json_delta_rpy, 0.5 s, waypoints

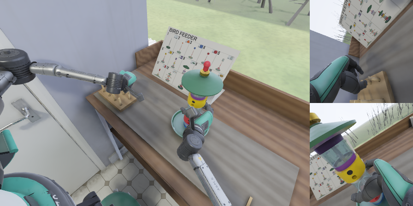R 589 -4 1074, 51 76 -39, 83 -56 0, 76, tips 15 1 125, 24 92 125, 7 92 126, -10 40 66, -21 39 59. L 498 314 1046, 4 44 -90, -95 -26 -17, 9, tips 15 -30 124, 15 -64 125, 6 -44 74, -10 -40 66, -22 -39 60. Base. Camera 200 -159 1538, 48 47 -74, 69 -73 -1

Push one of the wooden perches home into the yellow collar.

{"right": {"position": {"x": -0.7, "y": -0.2, "z": -0.1}, "thumb": {"thumb_x": 0.1, "thumb_y": 0.1, "thumb_z": 0.0}, "index": {"index_x": -0.1, "index_y": 0.3, "index_z": 0.1}, "middle": {"middle_x": 0.0, "middle_y": -0.5, "middle_z": 0.0}, "ring": {"ring_x": -0.3, "ring_y": 0.2, "ring_z": 0.7}, "little": {"little_x": 0.2, "little_y": 0.0, "little_z": 0.0}}, "left": {"position": {"x": -2.8, "y": 0.1, "z": -44.0}, "rotation": {"roll": 0.0, "pitch": 0.1, "yaw": -0.5}, "thumb": {"thumb_x": 0.0, "thumb_y": 0.2, "thumb_z": 0.0}, "index": {"index_x": -0.2, "index_y": -0.5, "index_z": 0.1}, "middle": {"middle_x": -0.5, "middle_y": -0.2, "middle_z": -0.5}, "ring": {"ring_x": 0.2, "ring_y": 0.3, "ring_z": -0.1}, "little": {"little_x": 0.2, "little_y": 0.0, "little_z": 0.1}}, "base": {"forward": 0.2, "left": -0.3, "turn_left": 0.0}}
